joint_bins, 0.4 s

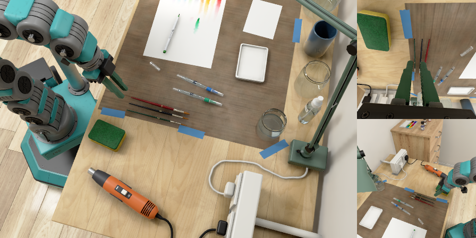R joints -54 -6 1 21 -8 30 14, 282 253 861, 32 26 -91, -64 77 0, 15. Torso joints 173. Camera 765 163 1769, -33 19 -92, 50 86 0

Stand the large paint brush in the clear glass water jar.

119 131 120 132 140 120 133 47 128
